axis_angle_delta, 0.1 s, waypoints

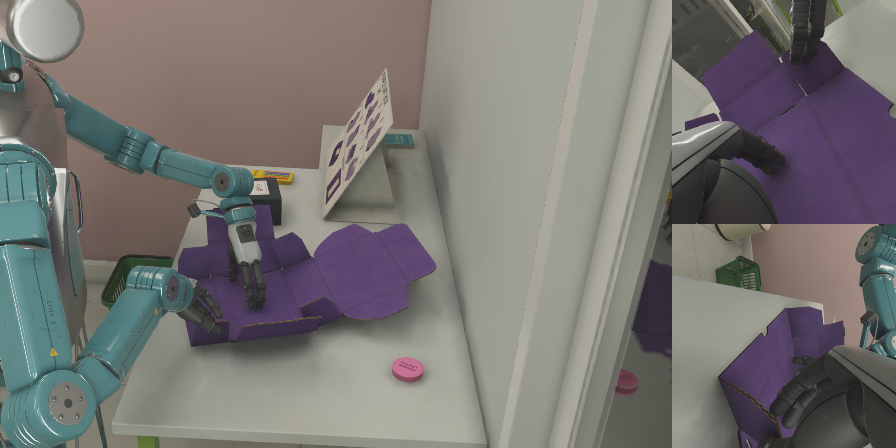R 370 -126 60, 62 1 -79, 3 100 3, 20, tips 15 29 124, 22 65 125, 4 64 125. L 460 37 16, -3 -4 -100, -18 98 -3, 96, tips 15 8 123, 21 -103 125, 4 -104 125. Base. Camera 171 -1347 933, 29 83 -47, 95 -30 5

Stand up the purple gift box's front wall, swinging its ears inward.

right position: 0.1 0.0 -0.1; rotation: 0.29 0.96 0.02 0.1; gripper: 0.9; thumb: 0.0 0.6 0.0; index: 0.0 -0.7 0.0; middle: 0.0 -0.7 0.0
left position: -0.1 0.2 -1.2; rotation: 0.71 0.57 0.40 2.4; gripper: 8.2; thumb: 0.0 -0.4 0.1; index: 0.0 0.0 0.0; middle: -0.1 0.0 0.1
base: 0.0 0.0 0.0
